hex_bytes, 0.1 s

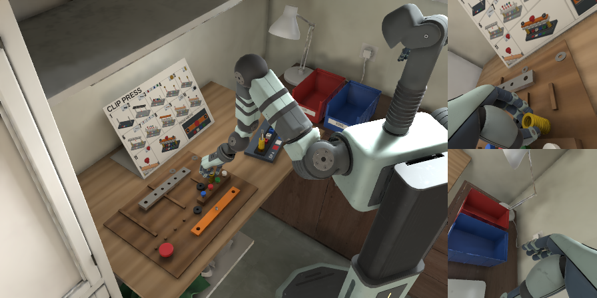R 671 774 1260, 0 100 0, -30 0 95, 81, tips 13 -10 103, 18 89 104, 3 90 105, -11 90 102. L -51 1042 973, 0 100 0, 100 0 -5, 14, tips 13 -24 104, 20 -52 105, 5 -49 105, -9 -34 50. Base. Camera 1091, 0 69 73, 100 0 0

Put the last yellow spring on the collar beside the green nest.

8008008008008008000008008008008008008008008008008008008008018007C3800800800FFF800800800800800800800800800800800800800800800
